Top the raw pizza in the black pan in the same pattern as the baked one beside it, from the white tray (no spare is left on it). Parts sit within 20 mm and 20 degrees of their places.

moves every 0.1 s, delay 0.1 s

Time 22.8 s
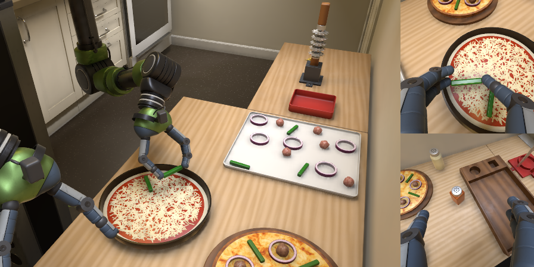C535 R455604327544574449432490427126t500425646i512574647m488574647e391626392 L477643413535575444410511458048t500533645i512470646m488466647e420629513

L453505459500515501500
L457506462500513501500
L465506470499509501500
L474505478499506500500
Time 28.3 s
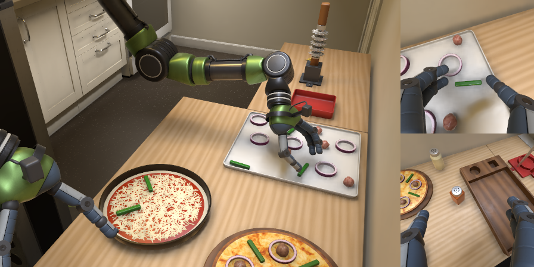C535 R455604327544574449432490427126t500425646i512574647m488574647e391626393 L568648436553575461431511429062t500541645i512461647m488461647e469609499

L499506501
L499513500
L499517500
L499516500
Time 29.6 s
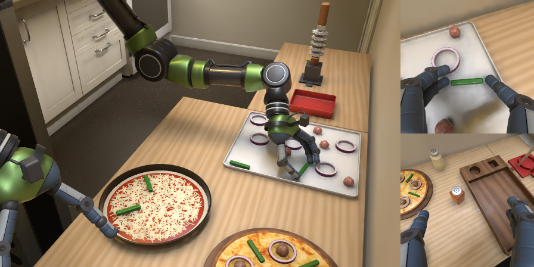C535 R455604327544574449432490427126t500425646i512574647m488574647e391626393 L568655436552575460431510429051t500535645i512468647m488466647e469609499

Lt500499499i500499499m500502499
Li500498499m500503499
L500500501t500496499i500502499m500506499
L499494501t500495500
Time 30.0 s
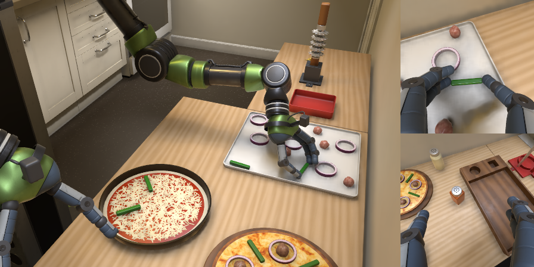C535 R455604327544574449432490427126t500425646i512574647m488574647e391626393 L568655436553575460431511428049t500534645i512470646m488466647e469609499

L498487501
L491478499500502500500
L481474495500505500500m500507499
L467476491500509500500
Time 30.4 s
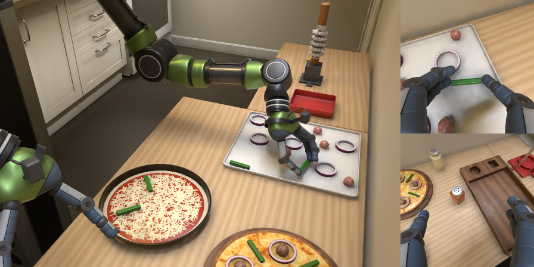C535 R455604327544574449432490427126t500425646i512574647m488574647e391626392 L566650435552575460430511429046t500533645i512473646m488466647e467611499

L456481487500511500500
L449486484500513500500
L445489483500513500500
L443492482500513501500
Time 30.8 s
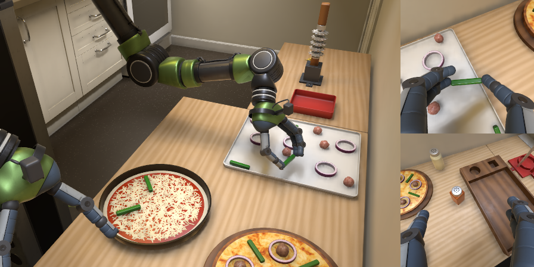C535 R455604327544574449432490427126t500425646i512574647m488574647e391626393 L551644430546575453421511439046t500533645i512473646m488466647e459616499

L443495483499513501500
L443497483499513500500
L443499483500512500500
L442500482500512500500
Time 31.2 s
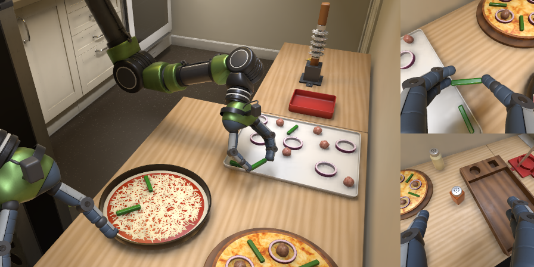C535 R455604327544574449432490427126t500425646i512574647m488574647e391626392 L530642424538575447413511452046t500533646i512473646m488466647e449621500

L442501482500511501500
L442503482500511501500
L444504482500510500500
L446506483499508500500
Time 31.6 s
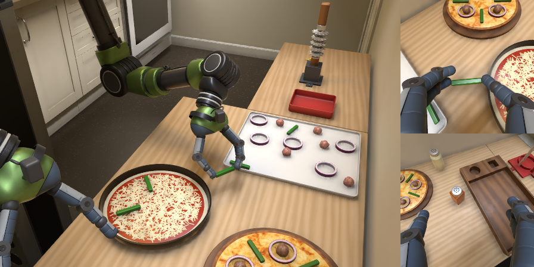C535 R455604327544574449432490427126t500425646i512574647m488574647e391626392 L510643417531576442407511465046t500533646i512473646m488466647e439624501

L450506485499507500500
L459506488
L470505492500504500500
L483503496
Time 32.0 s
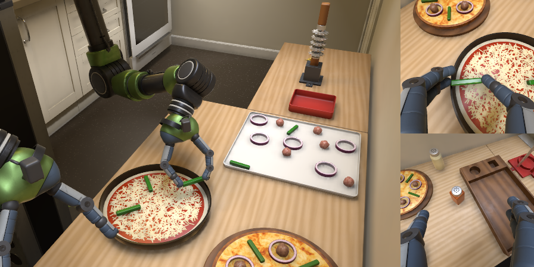C535 R455604327544574449432490427126t500425646i512574647m488574647e391626392 L493645411527575440405511471046t500533646i512473646m488466647e431626504

hold
hold
hold
L500506501
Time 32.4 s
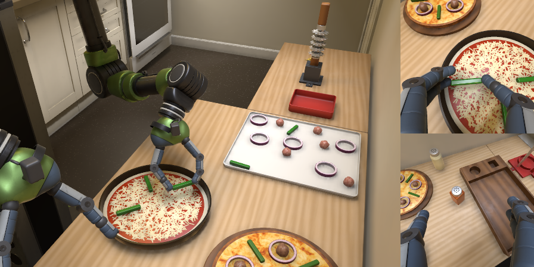C535 R455604327544574449432490427126t500425646i512574647m488574647e391626392 L490646411526575440404511473046t500533646i512473646m488466647e431626504

L500513501
L500516502
L500514502
L500510501
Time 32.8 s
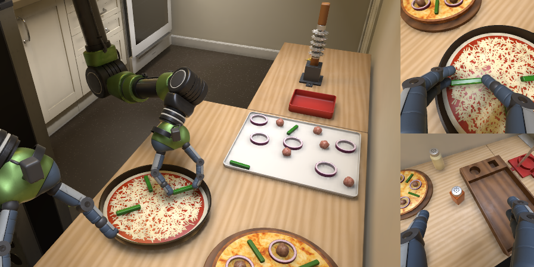C535 R455604327544574449432490427126t500425646i512574647m488574647e391626392 L490650411525575440404511473046t500533646i512473646m488466647e430627505

L500507501t500497499m500505499
L499503501t500499500m500502500
L499500501t500501500i500499500m500499500
L499498501t500502500i500497500m500498500
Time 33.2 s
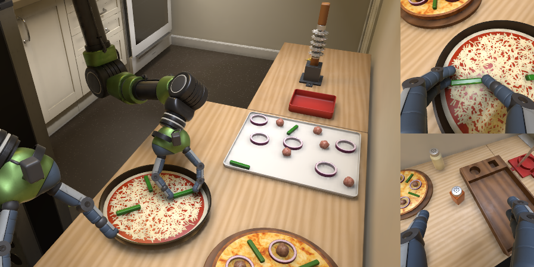C535 R455604327544574449432490427126t500425646i512574647m488574647e391626392 L490652411526575440404511473047t500534646i512473646m488465647e430627505

L499496501t500503500i500496500m500497500
L499490501t500504500i500495500m500496500
L500483502500499500500t500496500i500504501m500505500
L504481505500495500500t500488500i500511501m500512500
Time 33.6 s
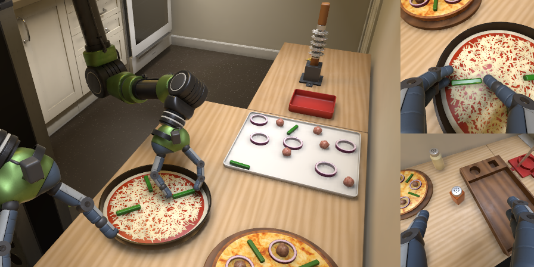C535 R455604327544574449432490427126t500425646i512574647m488574647e391626392 L490649411526576440404511473053t500536646i512469646m488463647e430627505

L509482509500490499500
L515485515500484498500t500488500i500505500m500513500
L519488519500481497500t500495500i500505500m500506500
L522491522500479497500t500495500m500506500
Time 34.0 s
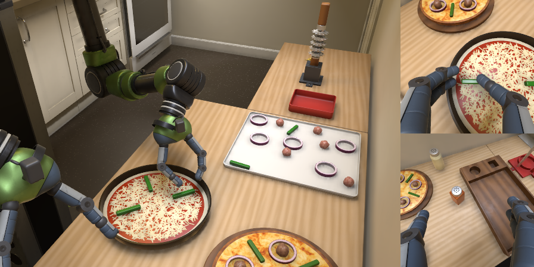C535 R455604327544574449432490427126t500425646i512574647m488574647e391626392 L495644415537575445410513458027t500522646i512479647m488477647e428627506

L524493524501478497500t500498499i500502499m500502499
L526494525501477497500t500495499i500504499m500504499
L527496525501477497500t500498500i500502500m500502500
L527497525501477497500t500497499i500503499m500503499
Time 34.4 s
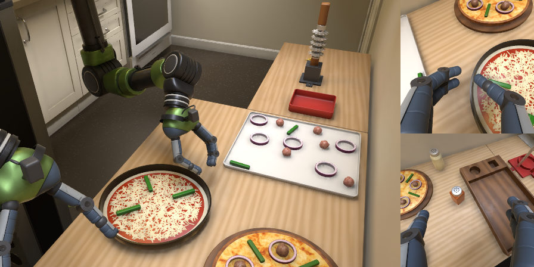C535 R455604327544574449432490427126t500425646i512574647m488574647e391626392 L505642424552574458426516435019t500518645i512483646m488481646e426628509

L528497526501477497500t500501500i500499500m500501500
L529498527502477497500
L529499527502477497500t500502501i500498501
L530500527502477498500
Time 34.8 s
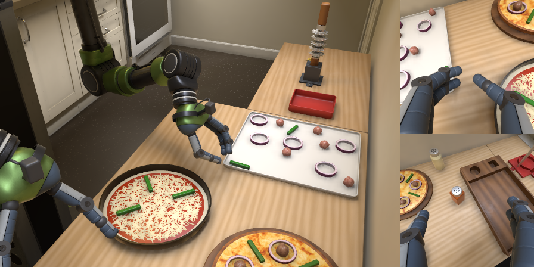C535 R455604327544574449432490427126t500425646i512574647m488574647e391626392 L516641433564573476447519417019t500519645i512482646m488482646e425628510

L530500527502478498500
L531500528503478498500
L532500528503477498500
L533501529503477498500
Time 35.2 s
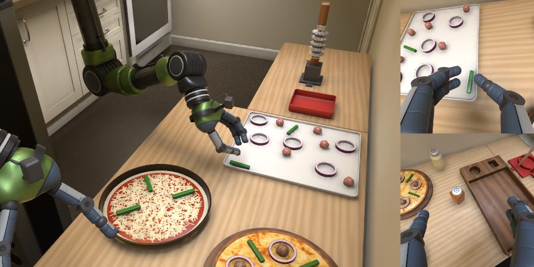C535 R455604327544574449432490427126t500425646i512574647m488574647e391626392 L529642444569572500476523406021t500520645i512482647m488482646e428627509

L534502530503477498500
L535502531503478498500
L536503531503478499500
L538503532503477499500
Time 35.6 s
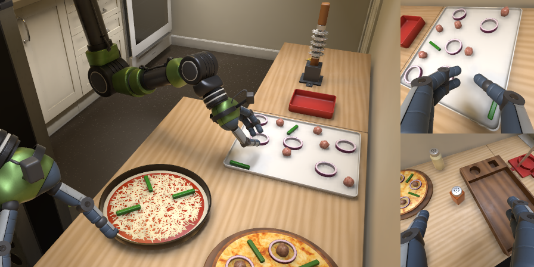C535 R455604327544574449432490427126t500425646i512574647m488574647e391626392 L540643454568571519499527404021t500520645i512482647m488482646e434626506

L539504534503477499500
L541505536503477499500
L543505538503478500500
L544506538503480500500
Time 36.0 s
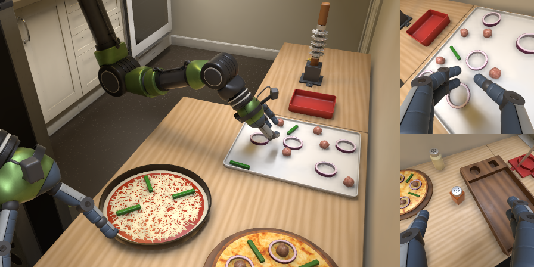C535 R455604327544574449432490427126t500425646i512574647m488574647e391626392 L555645467560569540526530408021t500520646i512482647m488482646e444623502

L542506537502483500500
L534506531501487500500
L524504523501492499500
L513502514501496499500
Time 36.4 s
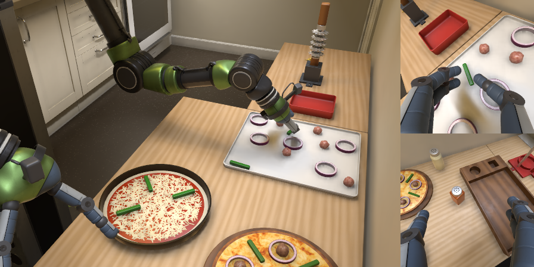C535 R455604327544574449432490427126t500425646i512574647m488574647e391626393 L568647479551568552543532415021t500520646i512482647m488482646e454618500

hold
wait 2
L499500500
hold
L499500500
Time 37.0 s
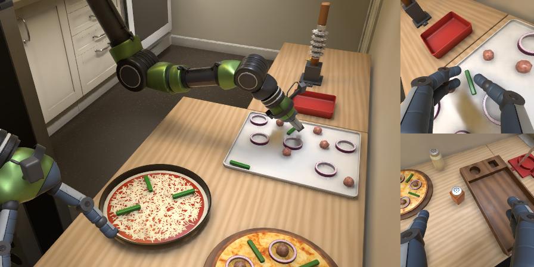C535 R455604327544574449432490427126t500425646i512574647m488574647e391626393 L569647480551568553543532416021t500520646i512482647m488482646e455618500

L499500500
hold
L499500500
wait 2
L500507501500499500500
L500513502
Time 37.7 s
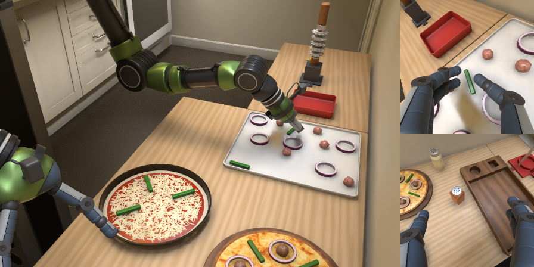C535 R455604327544574449432490427126t500425646i512574647m488574647e391626393 L569648480551568553543532416021t500520646i512482647m488482646e455618500

L500517502500498500500
L499515502
L499512501
L499508501t500496500i500505500m500504500
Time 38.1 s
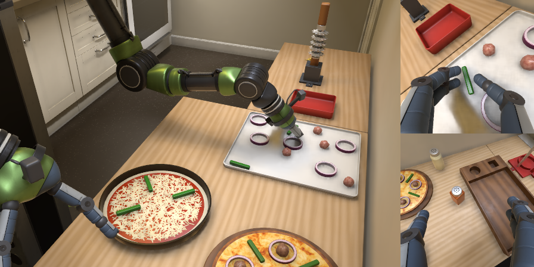C535 R455604327544574449432490427126t500425646i512574647m488574647e391626393 L569654480550568554545533417021t500520646i512482647m488482646e455618500

L499505501t500495500
L499504501t500495500i500506500m500504500
Lt500496500i500504500m500504500
Lt500499500i500502499m500501500
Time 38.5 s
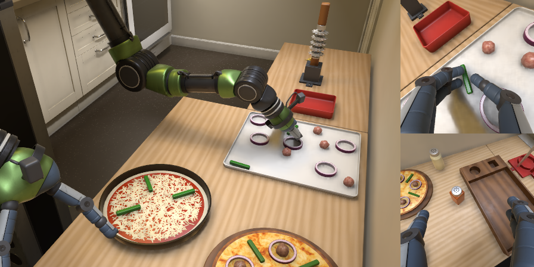C535 R455604327544574449432490427126t500425646i512574647m488574647e391626393 L569655480551568553545532417009t500513645i512487647m488486646e455618500

L499502502t500498499i500503498m500503499
Lt500498499i500503499
hold
hold
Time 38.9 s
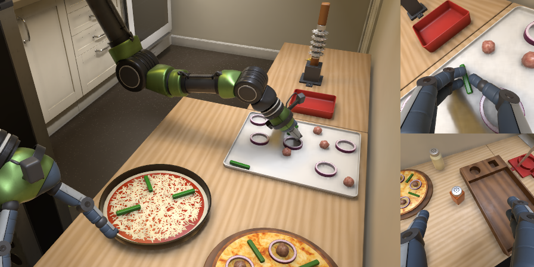C535 R455604327544574449432490427126t500425646i512574647m488574647e391626393 L569655480551568554545532417004t500511644i512491646m488488646e455618500

hold
L499497501
L499489501
L496483498499503500500m500501500
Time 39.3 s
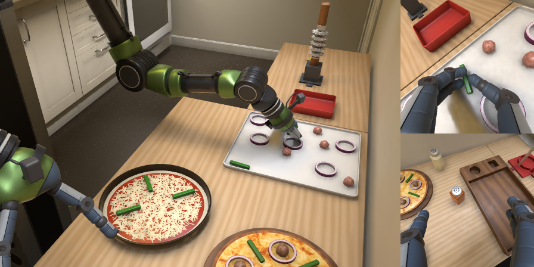C535 R455604327544574449432490427126t500425646i512574647m488574647e391626393 L569654480550568554545533417004t500511644i512491646m488488646e455618500

L492479494499508500500
L485482488500513500500
L479484482500518500500
L474487477500521500500
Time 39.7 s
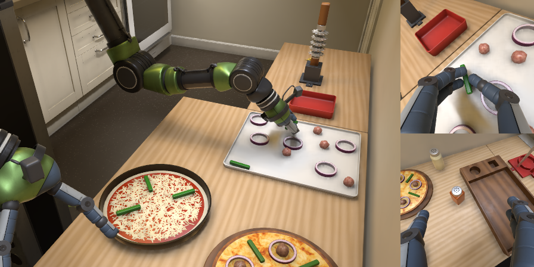C535 R455604327544574449432490427126t500425646i512574647m488574647e391626392 L565648476557568546533532411004t500511644i512491646m488488646e450620502

L471490474500523500500
L470492473500523500500
L469493472500523500500
L469494472500523500500
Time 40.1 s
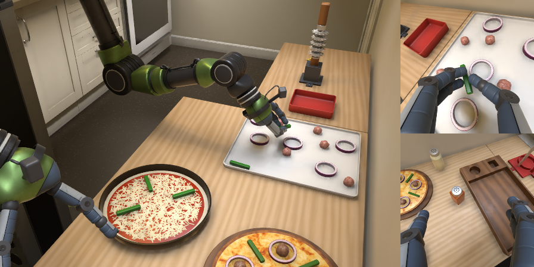C535 R455604327544574449432490427126t500425646i512574647m488574647e391626392 L555645466568568528507532406004t500511644i512491646m488488646e442624504

L468495470500524500500
L468496470500524500500
L467496470500524501500m500502500
L467497469499523501500
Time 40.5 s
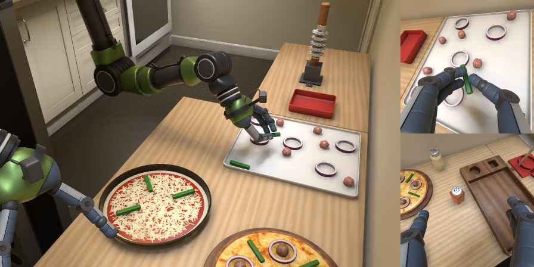C535 R455604327544574449432490427126t500425646i512574647m488574647e391626392 L542643453573568505476533409004t500511644i512491646m488488646e435626507

L467497469499523500500
L466498468500523500500
L465498467500524500500
L465498466500524500500
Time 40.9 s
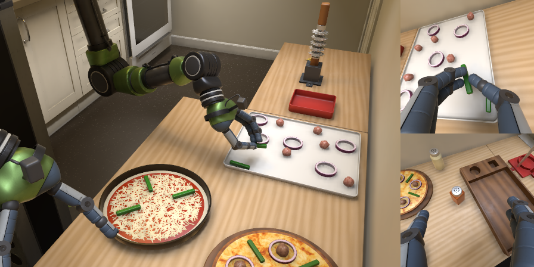C535 R455604327544574449432490427126t500425646i512574647m488574647e391626392 L532642442572568487454533418004t500511644i512491646m488488646e431627508

L465499466500524500500
L464500465500524501500
L463500464499524501500
L462500463499523501500
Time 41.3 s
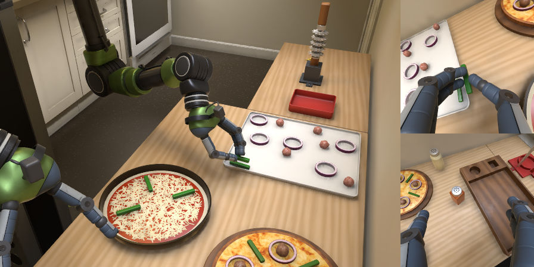C535 R455604327544574449432490427126t500425646i512574647m488574647e391626392 L517642427563568464429532437004t500511644i512491646m488488646e429627507

L461500462500523500500
L460501461500524500500
L459502459500524500500
L457503457499524501500
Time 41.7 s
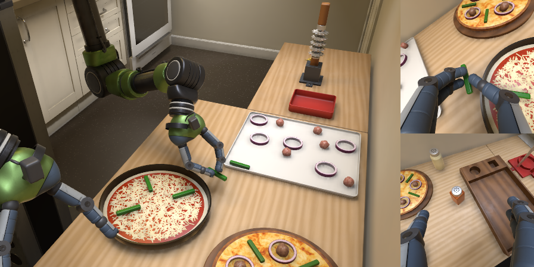C535 R455604327544574449432490427126t500425646i512574647m488574647e391626392 L503643412551568447414533460004t500511644i512491646m488488646e429627505

L455504455500523501500
L455504455500521500500
L457505457500518500500
L463505463499514500500
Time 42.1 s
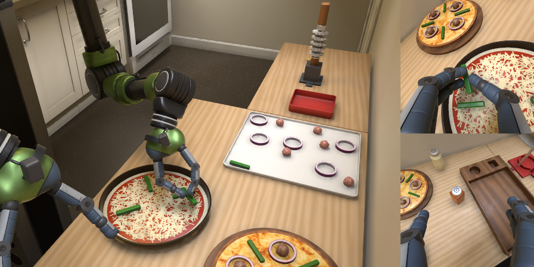C535 R455604327544574449432490427126t500425646i512574647m488574647e391626393 L489645397538568437408533480004t500511644i512491646m488488646e431626499

L471504472499510500500
L481502482499506500500
L490501491
hold
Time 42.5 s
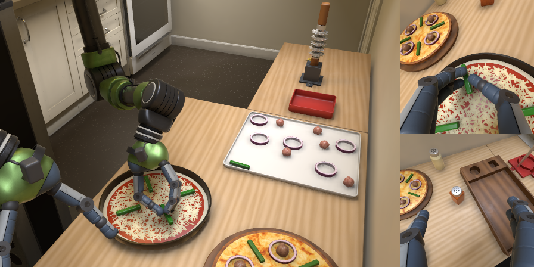C535 R455604327544574449432490427126t500425646i512574647m488574647e391626393 L480646389532568434406533489004t500511644i512491646m488488646e431625496

Lt500500501
hold
Lm500502499
Lt500498499i500501500
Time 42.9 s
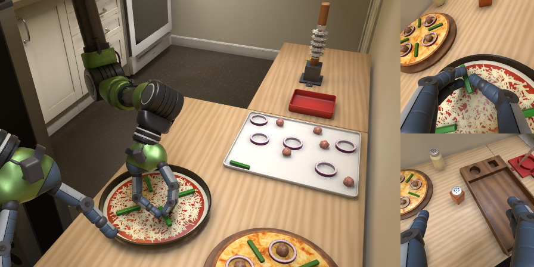C535 R455604327544574449432490427126t500425646i512574647m488574647e391626393 L480646389531568434406532489004t500511645i512491646m488488646e431625496

L500499502t500498499
L500498503
hold
hold
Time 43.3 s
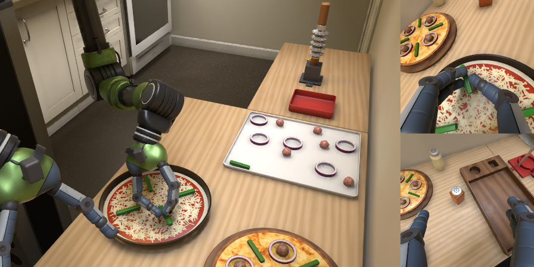C535 R455604327544574449432490427126t500425646i512574647m488574647e391626393 L480646389531568434406532489003t500511645i512492646m488489646e431625496

hold
L499506501
L500512501
L499516501
L500514501
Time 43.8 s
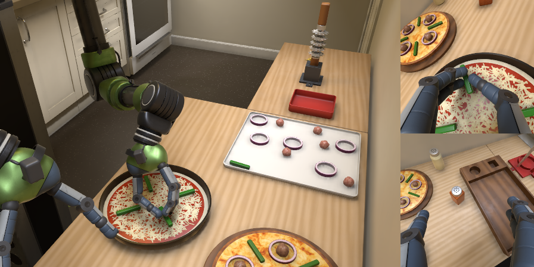C535 R455604327544574449432490427126t500425646i512574647m488574647e391626393 L480649389531568434406532489003t500511645i512492646m488489646e430625497

L499511501
L500507501t500499500
Lm500501500
L500499501t500501500i500499500m500499500
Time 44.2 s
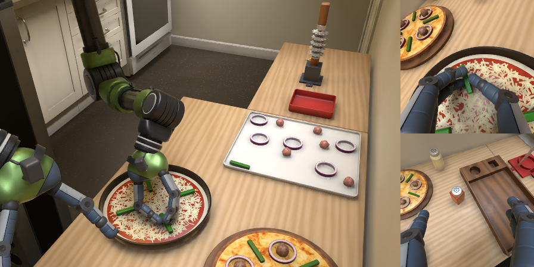C535 R455604327544574449432490427126t500425646i512574647m488574647e391626393 L480653389531568434406532489003t500511645i512492646m488489646e430625497

L499497501t500502500i500497500m500498500
L499495501t500504500i500496500m500496500
L499490501t500503500m500497500
L500484501t500504500i500494500m500497500
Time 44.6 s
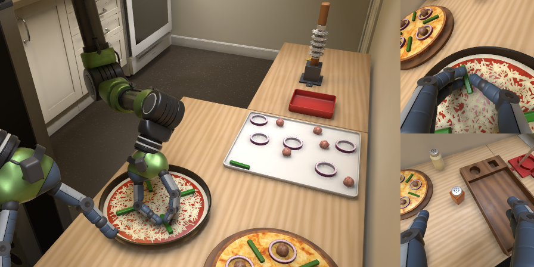C535 R455604327544574449432490427126t500425646i512574647m488574647e391626393 L480652389531568434406532489009t500513645i512489646m488486646e430625497

L504481505501496501500t500512501i500487501m500490501
L509482509501490501500i500488501
L515485514501485501500m500492500
L519488518500481501500i500496500
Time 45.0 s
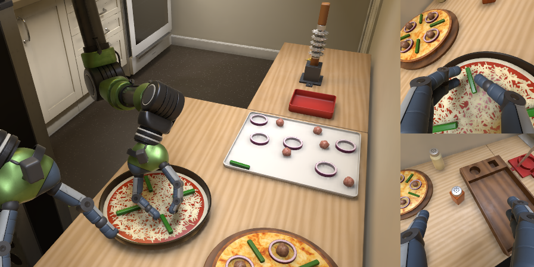C535 R455604327544574449432490427126t500425646i512574647m488574647e391626393 L483645392537569438407532480031t500525646i512477647m488477647e430625497

L523490520500479501500
L525492522501478501500
L527494523501478502500
L527496523500478502500
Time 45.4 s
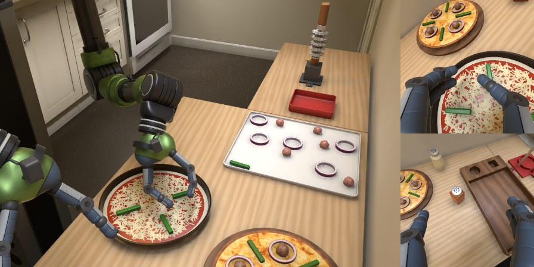C535 R455604327544574449432490427126t500425646i512574647m488574647e391626393 L491643398549570448414531460033t500526646i512475646m488475647e429626499

L528496523500478501500
L528497524500478501500
L530497525500478501500
L530498525500478502500
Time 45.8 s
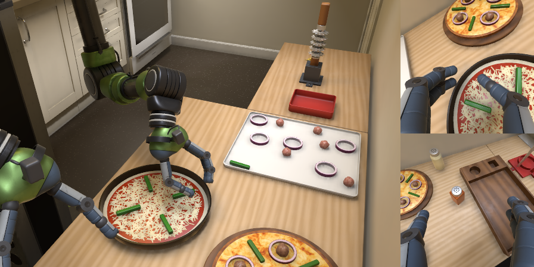C535 R455604327544574449432490427126t500425646i512574647m488574647e391626392 L503642408560572465429529436033t500526646i512475646m488475647e430626501

L531499525500478501500
L531499526500478501500
L532500526500478501500
L532500527500478502500
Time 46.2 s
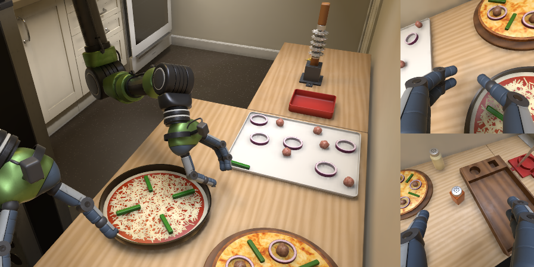C535 R455604327544574449432490427126t500425646i512574647m488574647e391626392 L515642417566573482448527419033t500526646i512475646m488475647e431626500

L533501528499478502500
L534501528499478501500
L536502529499478501500
L537502529499477501500
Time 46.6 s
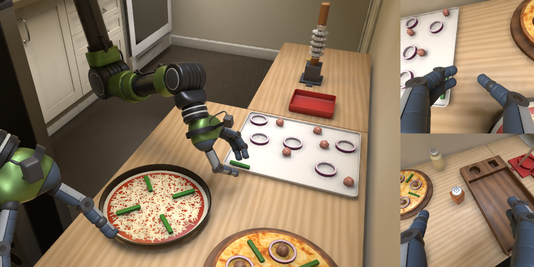C535 R455604327544574449432490427126t500425646i512574647m488574647e391626392 L526642425567574498468526409033t500526646i512475646m488475647e435625499

L538503531499477501500
L539503532499478501500
L541505534499478501500
L544505535499479501500
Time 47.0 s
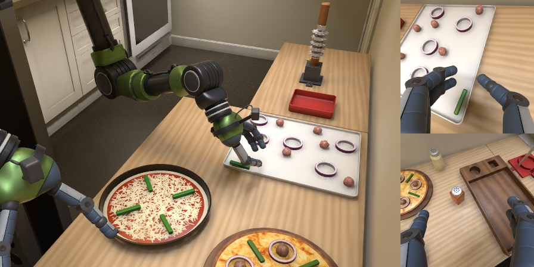C535 R455604327544574449432490427126t500425646i512574647m488574647e391626392 L540644437564576515494524403033t500526646i512475646m488475647e442622497

L544506536499480501500
L542506534499483500500
L534506528499488500500
L525504521500492500500
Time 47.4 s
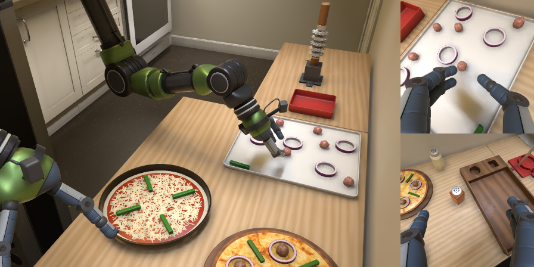C535 R455604327544574449432490427126t500425646i512574647m488574647e391626393 L555646449558577529517523404033t500526646i512475646m488475647e450619496

L513502513500496500500
hold
L500500503
hold
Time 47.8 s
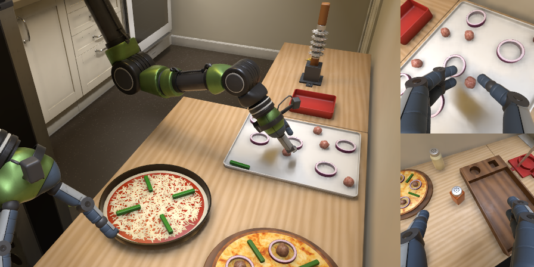C535 R455604327544574449432490427126t500425646i512574647m488574647e391626393 L560647453556577532522523405033t500526646i512475646m488475647e452618496

hold
L500506500
L500512499
L500515499
